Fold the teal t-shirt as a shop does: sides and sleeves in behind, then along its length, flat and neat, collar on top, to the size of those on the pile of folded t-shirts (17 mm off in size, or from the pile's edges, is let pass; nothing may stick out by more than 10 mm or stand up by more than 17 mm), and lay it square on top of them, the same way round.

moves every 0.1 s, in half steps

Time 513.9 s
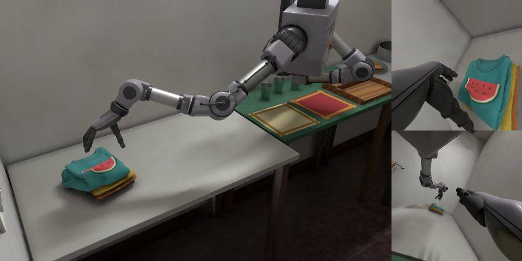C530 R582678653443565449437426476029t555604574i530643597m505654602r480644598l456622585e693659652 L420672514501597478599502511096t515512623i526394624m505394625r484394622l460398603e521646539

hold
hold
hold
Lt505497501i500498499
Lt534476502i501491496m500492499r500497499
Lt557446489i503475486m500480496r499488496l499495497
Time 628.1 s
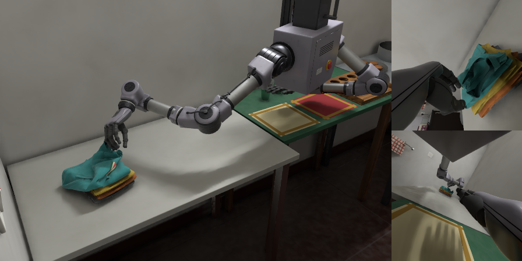C530 R603704655453580461425441470029t555604574i530643597m505654602r480644598l456622585e712675648 L427683533524582448573520566028t515475625i522432625m505432625r487432621l467431609e510665549

L498490500
L496490498498506500500
L492490495500508504500
L488490493500508504500
L481492491502506504500
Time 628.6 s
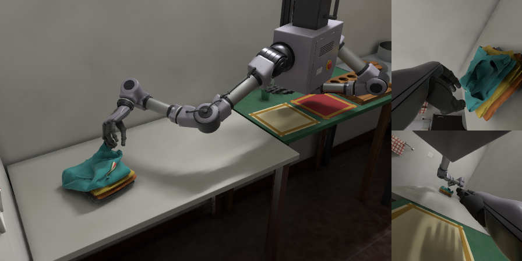C530 R603704655453580461425441470029t555604574i530643597m505654602r480644598l456622585e712675648 L425681532522581446576520562028t515475625i522432625m505432625r487432621l467431609e510664549

L475492490502508504500
L471492486502508504500
L469492484502508504500
L467494484502508506500
L467496484500508506500
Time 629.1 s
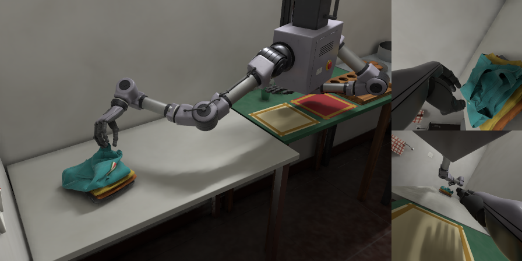C530 R603704655453580461425441470029t555604574i530643597m505654602r480644598l456622585e712675648 L418679528516583447579521557028t515475625i522432625m505432625r487432621l467431609e508663551

L467496484500508504500
L469496484500508504500
L471496486504508506500
L475496486505508508500
L479496483507508510500
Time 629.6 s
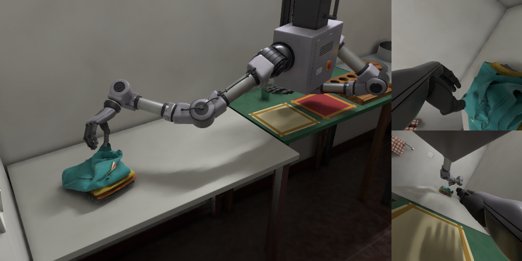C530 R603704655453580461425441470029t555604574i530643597m505654602r480644598l456622585e712675648 L410678524509585448582524552028t515475625i522432625m505432625r487432621l467431609e505662554

L479498485509508511500
L479498485511508511500
L477498485511508511500
L479496485511508511500
L479496485511508509500
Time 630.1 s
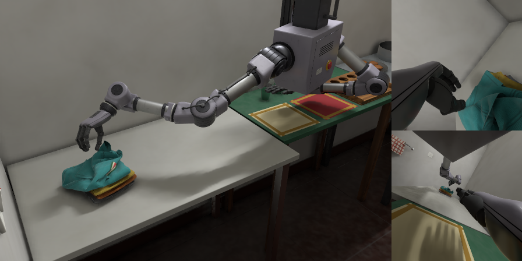C530 R603704655453580461425441470029t555604574i530643597m505654602r480644598l456622585e712675648 L404678521497590456583527549028t515475625i522432625m505432625r487432621l467431609e506658549

L481498487511508509500
L481498487511506509500
L481498487509506509500
L481498487509506509500
L481498487509508511500
